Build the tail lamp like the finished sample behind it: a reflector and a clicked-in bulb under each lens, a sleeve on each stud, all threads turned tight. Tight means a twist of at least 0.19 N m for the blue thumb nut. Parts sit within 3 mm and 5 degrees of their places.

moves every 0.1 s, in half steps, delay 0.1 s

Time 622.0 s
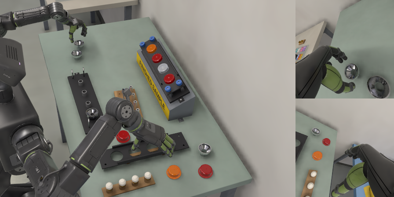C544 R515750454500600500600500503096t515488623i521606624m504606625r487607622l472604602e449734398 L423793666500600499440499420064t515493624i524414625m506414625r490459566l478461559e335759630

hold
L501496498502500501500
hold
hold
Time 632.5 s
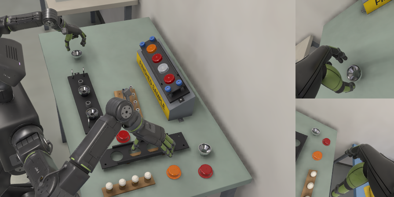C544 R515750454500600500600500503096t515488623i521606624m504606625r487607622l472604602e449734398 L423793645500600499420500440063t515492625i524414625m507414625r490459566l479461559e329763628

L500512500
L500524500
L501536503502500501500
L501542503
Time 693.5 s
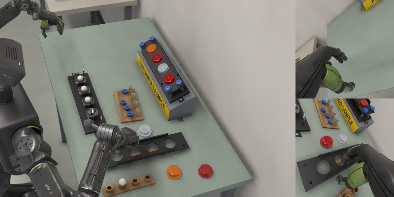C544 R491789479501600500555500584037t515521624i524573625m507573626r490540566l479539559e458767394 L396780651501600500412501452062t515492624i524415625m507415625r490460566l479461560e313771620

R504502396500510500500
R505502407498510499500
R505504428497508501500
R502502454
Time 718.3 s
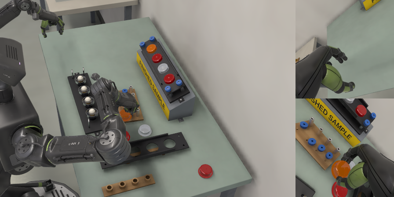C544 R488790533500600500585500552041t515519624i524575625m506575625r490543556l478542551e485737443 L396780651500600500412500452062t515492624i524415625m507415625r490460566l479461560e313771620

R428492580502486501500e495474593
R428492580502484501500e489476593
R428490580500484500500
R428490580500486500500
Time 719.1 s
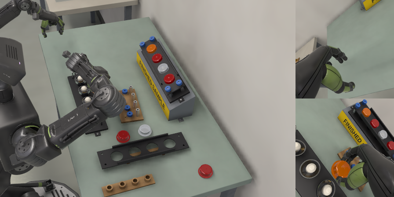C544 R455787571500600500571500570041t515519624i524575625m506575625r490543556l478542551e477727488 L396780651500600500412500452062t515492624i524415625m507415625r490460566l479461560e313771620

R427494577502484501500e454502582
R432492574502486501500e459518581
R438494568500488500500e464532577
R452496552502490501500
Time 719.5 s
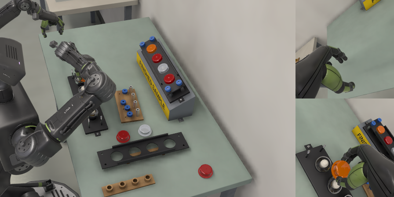C544 R441786586500600500564500577041t515519624i524575625m506575625r490543556l478542551e470729502 L396780652500600500412500452062t515492624i524415625m507415625r490460566l479461560e313771620

R468496534502494501500
R485496514
hold
hold
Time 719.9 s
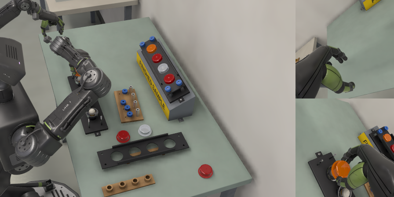C544 R435786593500600500561500579041t515519624i524575625m506575625r490543556l478542551e465732510 L396780651500600500412500452062t515492624i524415625m507415625r490460566l479461560e313771620

hold
R501498498
hold
hold
R501498496
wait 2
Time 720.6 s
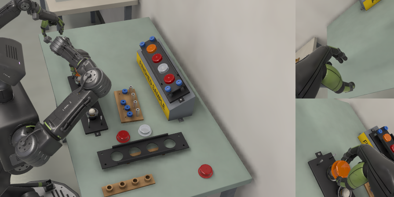C544 R435786593500600500561500579041t515519624i524575625m506575625r490543556l478542551e465732510 L396780651500600500412500452062t515492624i524415625m507415625r490460566l479461560e313771620

hold
R499510496
R499524497
R501534498
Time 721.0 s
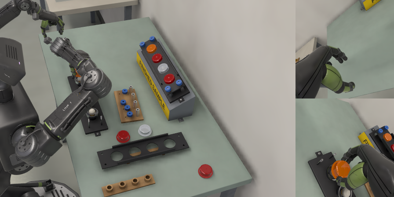C544 R435788593500600500561500579041t515519624i524575625m506575625r490543556l478542551e466733510 L396780651500600500412500452062t515492624i524415625m507415625r490460566l479461560e313771620

R501536498e509528511
R501532498503498499500e508532513
R499526497e508528509
R501514496500500500500e502518507
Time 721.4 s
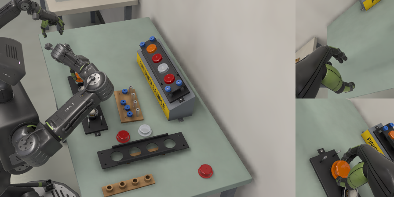C544 R435795593500600501561499580041t515519624i524575625m506575625r490543556l478542551e468738512 L396780651500600500412500452062t515492624i524415625m507415625r490460566l479461560e313771620

hold
hold
hold
R501498498t500507499i500496499m500497499
R501496498t500501500i500499500m500499500
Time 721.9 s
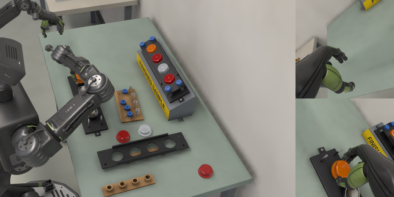C544 R435796593500600501561499579041t515519624i524575625m506575625r490543556l478542551e468740512 L396780651500600500412500452062t515492624i524415625m507415625r490460566l479461560e313771620

R501494498t500498500i500502500m500502500
R501490498t500496500i500504500m500504500
R501476496t500493500i500508500m500508500r500499502l500499501
R508464490t500497500i500503500m500503500r500500503
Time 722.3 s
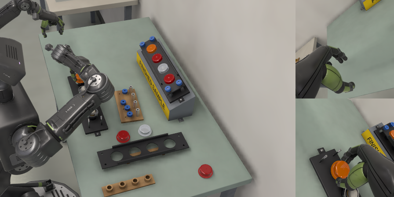C544 R435795593500600500561500580048t515515624i524578625m506578625r490543556l478542551e468740512 L396780651500600500412500452062t515492624i524415625m507415625r490460566l479461560e313771620

R533464471500504500500t500496500i500504500m500504500r500499504l501498505
R559472448500508500500l501499503
R577486432500512500500r500497504l501499505
R583498426500514500500r500498504e548496425
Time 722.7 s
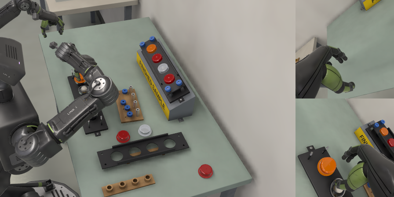C544 R444788585500600501564499577058t515510624i524583625m506583625r490542560l479540555e473737505 L396780651500600500412500452062t515492624i524415625m507415625r490460566l479461560e313771620

R583504426500514500500r500499505l500500504e544500422
R582502428500512500500r500500502l500500502e539504420
R583504426498512499500r500500502l500500502e535508419
R583502426498514499500e531512418
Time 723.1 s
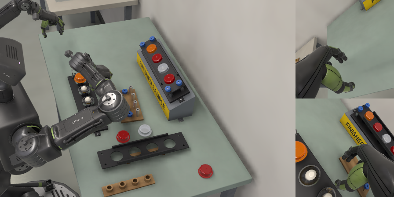C544 R462789570500600501571499570059t515510624i524583625m506583625r490540565l478539559e483737487 L396780651500600500412500452062t515492624i524415625m507415625r490460566l479461560e313771620

R583502426500514500500e525514416
R583504426500512500500e520516414
R585504427498512499500e515516416
R582502428498512499500e510518419
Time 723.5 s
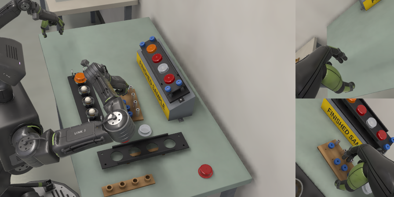C544 R480790554500600501578499563059t515510624i524583625m506583625r490540566l478539560e489740468 L396780651500600500412500452062t515492624i524415625m507415625r490460566l479461560e313771620

R583502426500514500500e503518419
R583504426500514500500
R583502426500514500500
R583502426498512499500
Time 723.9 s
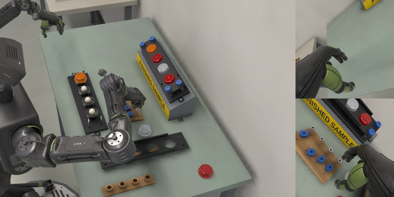C544 R498791538500600501584500555059t515510624i524583625m506583625r490540566l478539560e490745450 L396780651500600500412500452062t515492624i524415625m507415625r490460566l479461560e313771620

R583504426498512499500
R583504426500514500500e487516443
R585504427500514500500e485512449
R585502427500512500500
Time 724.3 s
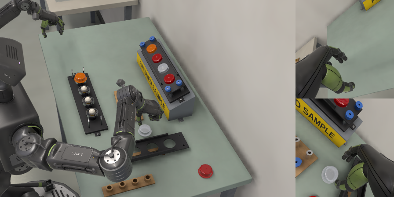C544 R517792522500600500589500546059t515510624i524583625m506583625r490540566l478539560e488750435 L396780651500600500412500452062t515492624i524415625m507415625r490460566l479461560e313771620

R583504426500512500500
R582504428501514498500
R582504428499514497500
R583502426498514499500e492506480
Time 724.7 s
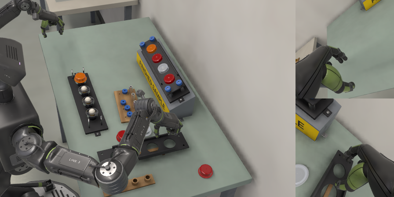C544 R537793505500600500593500536059t515510624i524583625m506583625r490540566l478539560e484755425 L396780651500600500412501452062t515492624i524415625m507415625r490460566l479461560e313771620

R583504426500514500500e492502485
R582504428500512500500
R580504427500512500500
R580502427501514498500
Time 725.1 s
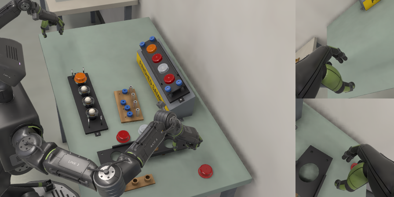C544 R553794491499600500596501528059t515510624i524583625m506583625r490540566l478539560e483755424 L396780651500600500412500452062t515492624i524415625m507415625r490460566l479461560e313771620

R579502431501514498500
R573502438499512497500
R553502452498508499500
R533500469500506500500
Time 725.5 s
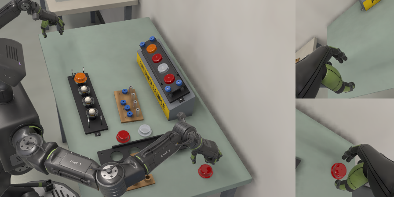C544 R570795476500600500598500519059t515510624i524583625m506583625r490540566l478539560e485757426 L396780651500600500412501452062t515492624i524415625m507415625r490460566l479461560e313771620

R515498486
hold
R500498500
hold
hold
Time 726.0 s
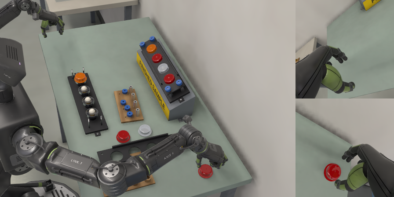C544 R573795474500600500598500517059t515510624i524583625m506583625r490540566l478539560e486757428 L396780651500600500412500452062t515492624i524415625m507415625r490460566l479461560e313771620

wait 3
R498496499
hold
R498498499
hold
hold
R497510503
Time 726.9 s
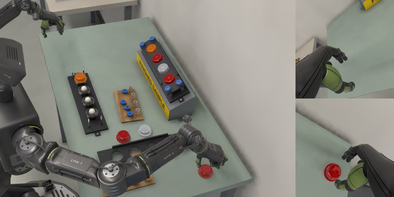C544 R573795474500600500598500517059t515510624i524583625m506583625r490540566l478539560e486757427 L396780651500600500412500452062t515492624i524415625m507415625r490460566l479461560e313771620

R494524504498500499500e497504495
R494534504e497504495
R495538503
R497534501
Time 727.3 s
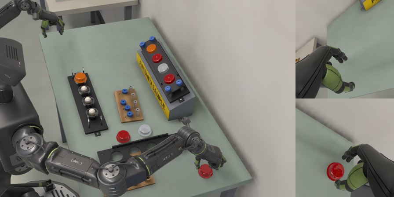C544 R572800475500600499598500517059t515510624i524583625m506583625r490540566l478539560e486758427 L396780651500600500412500452062t515492624i524415625m507415625r490460566l479461560e313771620

R498524499t500506500i500494500m500494500
R498512499t500512500i500488500m500488500
R499504497t500512500i500488500m500488500
Rt500503500i500499500m500499500l500500499
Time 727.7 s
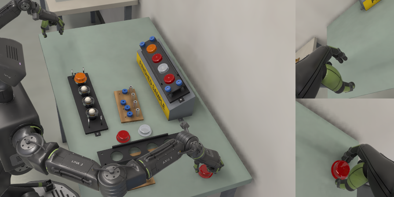C544 R572806475500600500598500517047t515515624i524577625m506577625r490540566l478539560e486760426 L396780651500600500412500452062t515492624i524415625m507415625r490460566l479461560e313771620

Rt501508499i499499499m500500499r500500498l501500498
Rt501514498i499496499m500497499r500500497l501500497
Ri499494499m500495499r500500497
R497496501t501514497i499491499m500492498r500500497l501500497
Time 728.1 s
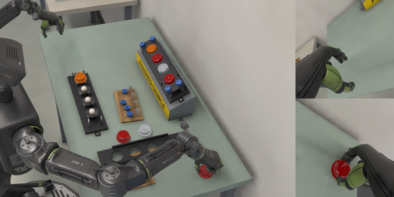C544 R572806475500600500598500517043t515519624i524576625m506576625r490540564l479539558e486760426 L396780651500600500412500452062t515492624i524415625m507415625r490460566l479461560e313771620

R492480506500498500500i499490499r500500497
R481464513501496498500r500500497l500500498
R456460532501492498500r500500497l500500498
R433466550500488500500
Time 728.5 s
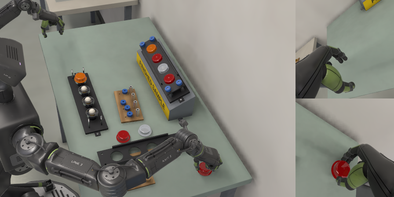C544 R570803476500600500598500519042t515518624i524575625m506575625r490540561l479539555e485759426 L396780651500600500412500452062t515492624i524415625m507415625r490460566l479461560e313771620

R419470560502484501500i499492499r500501497l500501498e490486484
R417472561502484501500e490484486
R417478561499484502500
R417484561499484502500r500501499l500501499
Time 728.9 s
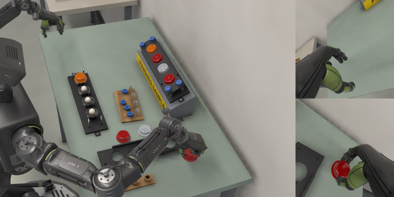C544 R554796489501600500596499529042t515518624i524575626m506575625r490541557l479540552e483756422 L396780651500600500412500452062t515492624i524415625m507415625r490460566l479461560e313771620

R418486564502484501500
R418488564502484501500
R416490563499484502500r499501499l500501499e506486515
R416492563499484502500e508482521
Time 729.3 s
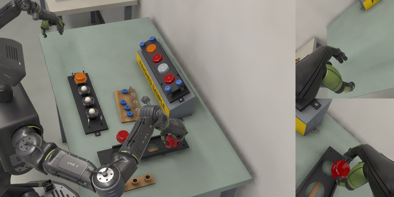C544 R536793503501600501592499540042t515518624i524575626m506575625r490541557l478541551e483755422 L396780651500600500412500452062t515492624i524415625m507415625r490460566l479461560e313771620

R416492563499484502500e509482524
R416492563499484502500e512484529
R416490563502484501500e513484538
R416492563502484501500e513482544
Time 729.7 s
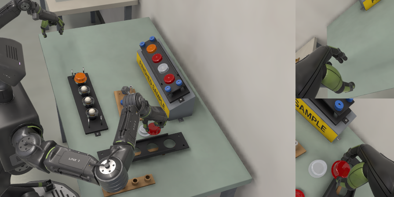C544 R518792517500600500586500551042t515518624i524575626m506575625r490542556l478542551e485751428 L396780651500600500412500452062t515492624i524415625m507415625r490460566l479461560e313771620

R417492561500484500500e512478546
R417492561500484500500e512478554
R419492562501484503500e510478560
R417492561501484503500e508476566
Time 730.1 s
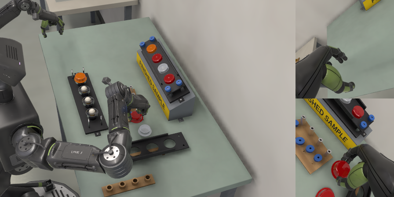C544 R500790531501600500579499561042t515518624i524575626m506575625r490542556l478542551e488747439 L396780651500600500412500452062t515492624i524415625m507415625r490460566l479461560e313771620

R417490561500484500500
R416492563500484500500
R417492561502484501500
R417492561502484501500e491476579
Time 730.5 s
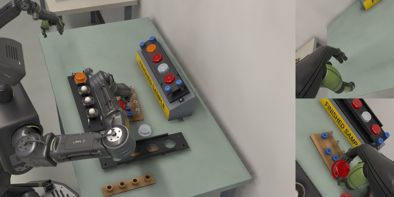C544 R481789545500600500571500570042t515518624i524575626m506575625r490542556l478542551e489742454 L396780651500600500412500452062t515492624i524415625m507415625r490460566l479461560e313771620

R417492561500484500500
R417492561500484500500
R417490561502484501500
R418492559501484503500e473484582
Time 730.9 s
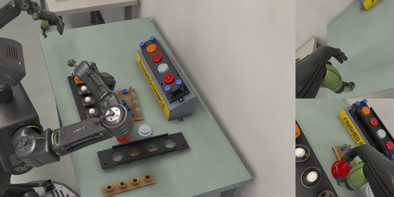C544 R463787559501600500563500578042t515518624i524575626m506575625r490542556l478542551e487737473 L396780651500600500412500452062t515492624i524415625m507415625r490460566l479461560e313771620

R423492557501484503500e468484578
R428492552502486501500t500514498r500501500
R445494539500490500500
R465496524500494500500
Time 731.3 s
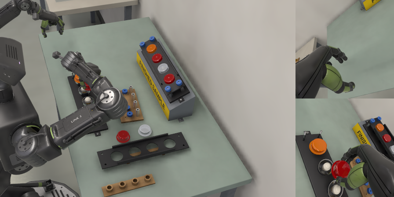C544 R446786572500600500553500585042t515518624i524575626m506575625r490542556l478542551e481734489 L396780652500600500412500452062t515492624i524415625m507415625r490460566l479461560e313771620

R484496510502496501500
hold
hold
hold
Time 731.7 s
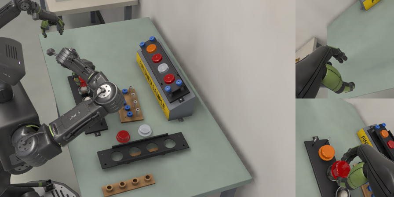C544 R442786575500600500550500586042t514518624i524575626m506575625r490543556l478542551e478734494 L396780651500600500412500452062t515492624i524415625m507415625r490460566l479461560e313771620

hold
hold
hold
R501500496
hold
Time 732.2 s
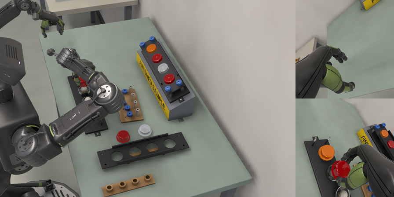C544 R442786576500600500550500586042t514518624i524575626m506575625r490543556l478542551e478734494 L396780651500600500412500452062t515492624i524415625m507415625r490460566l479461560e313771620

hold
hold
R501510498
R501522498501500503500
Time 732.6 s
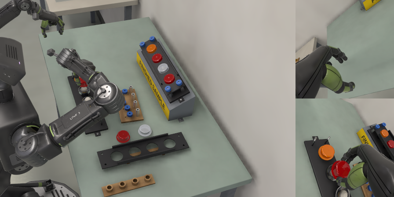C544 R442786575500600500550500586042t514518624i524575626m507575625r490543556l478542551e479734493 L396780651500600500412500452062t515492624i524415625m507415625r490460566l479461560e313771620

R499532497
R501536498501500503500
R501534498
R499524497t502515498m499494499
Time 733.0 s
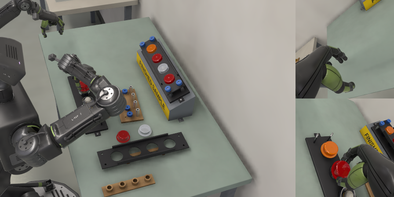C544 R442794575498600501550500586042t514518624i524575626m506575625r490543556l478542551e480738494 L396780651500600500412500452062t515492624i524415625m507415625r490460566l479461560e313771620

R499512497
hold
hold
Rt501511498i500494499m500495499
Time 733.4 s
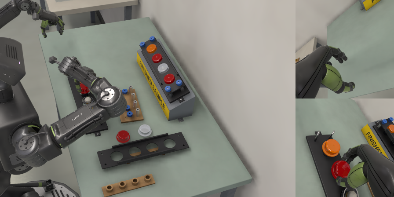C544 R442796575498600501550500586042t515518625i524575626m506575625r490543556l478542551e481740495 L396780651500600500412500452062t515492624i524415625m507415625r490460566l479461560e313771620

R501496498t500504500i500498500m500498500
R501494498t500499500i500501500m500501500
R501490498t500497500i500503500m500503500
R501480496t500495500i500505500m500505500e495486496
R507470492t500499500i500502500m500502500r500499502l500499501e495480490
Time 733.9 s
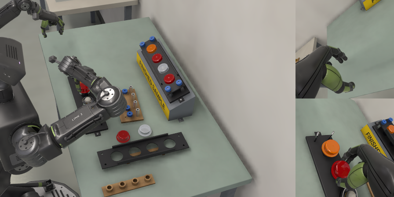C544 R442795575498600501550500586047t515516625i524577626m506577625r490543556l478542551e481739495 L396780651500600500412500452062t515492624i524415625m507415625r490460566l479461560e313771620

R528466478500504500500t500494500i500506500m500506500r500497503
R553470460500508500500t500496500r500498506l501498505
R570486447500510500500m501504500r500499504l501499503
R579500439500512500500l501499505
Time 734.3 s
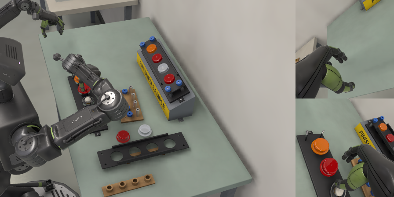C544 R452789568498600501555500584059t515510625i524584626m506584625r490540561l478540555e484737483 L396780651500600500412501452062t515492624i524415625m507415625r490460566l479461560e313771620

R581508438498512499500r500500502l500499504
R581508440498512499500r500500502l500499504e522514421
R581508440500512500500r500500502e513510422
R581506440501512498500r500500502e511516421
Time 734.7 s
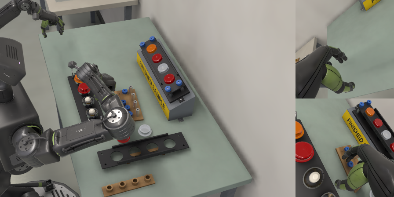C544 R467790557498600501561500579059t515510625i524584626m507584625r490540563l478539559e488740470 L396780651500600500412500452062t515492624i524415625m507415625r490460566l479461560e313771620

R581506440499512497500r500500502e509524427
R581508438498514499500e504522430
R583508439498514499500r500500501e500520430
R581508440498512499500e496520434
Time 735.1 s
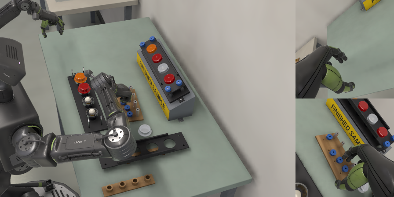C544 R485792544499600501569500573059t515510625i524584626m507584625r490540566l478539559e490744453 L396780651500600500412500452062t515492624i524415625m507415625r490460566l479461560e313771620

R581510440498512499500e493520437
R581508440501512498500
R576506443501512498500
R569506449500512500500
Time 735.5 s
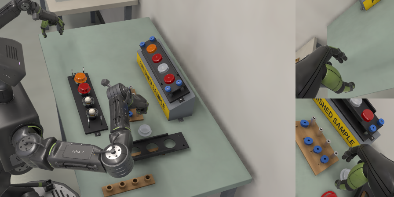C544 R504795530499600501576500566059t515510625i524584626m507584625r490540566l478539559e488750436 L396780651500600500412500452062t515492624i524415625m507415625r490460566l479461560e313771620

R550504462498508499500
R533502475498504499500
R517500487501502498500
hold
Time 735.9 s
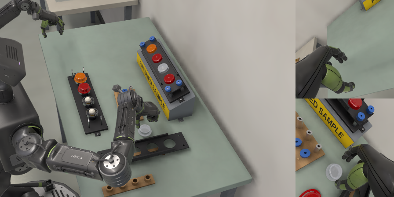C544 R512795524499600500578501562059t515510625i524584626m507584625r490540566l478539559e487752432 L396780651500600500412500452062t515492624i524415625m507415625r490460566l479461560e313771620

hold
hold
hold
R497512501
R495526503
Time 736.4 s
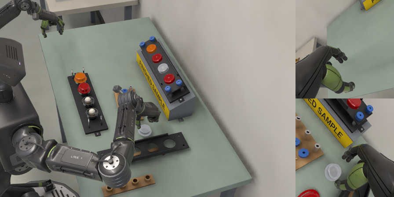C544 R512795524500600500578500562059t515510625i524584626m507584625r490540566l478539559e487753432 L396780651500600500412500452062t515492624i524415625m507415625r490460566l479461560e313771620

R496536501
R498538499e502508501
R498532499
R498522499t500505500i500495500m500494500
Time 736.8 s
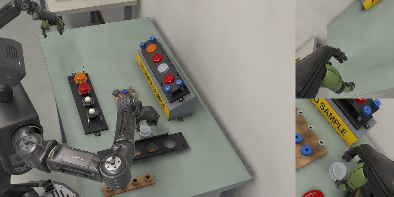C544 R512803525500600500578500562059t515510625i524584626m507584625r490540566l478539559e487755432 L396780651500600500412500452062t515492624i524415625m507415625r490460566l479461560e313771620

R499514497t500511500i500489500m500488500
Rt500511500i500489500m500488500
R501500498t500505500i500494500m500495500
Rt500502499
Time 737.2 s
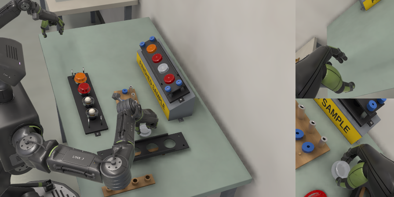C544 R511806525500600500578500562043t515517625i524575626m507575626r490540566l478539559e488756432 L396780651500600500412500452062t515492624i524415625m507415625r490460566l479461560e313771620

R501500498t501508498i499497499m500496498r500500499l501500499
Rt501514498i499494499m499494498r500500497l501500497
R499496497t501515498m499493498
R494476500t501516497i499492498m500492498r500500497l501500497
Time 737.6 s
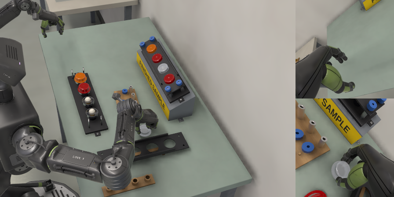C544 R511806525500600500578500562042t515518624i524574626m506574625r490540564l479539557e488756432 L396780651500600500412500452062t515492624i524415625m507415625r490460566l479461560e313771620

R485456506500498500500r500500497
R459450522500494500500t500510499i500494499m500494499l501501498
R432452535499488502500t500512498m500493498r500500497l500500498
R415458542499486502500t500514498i499493499l500500498e505466537
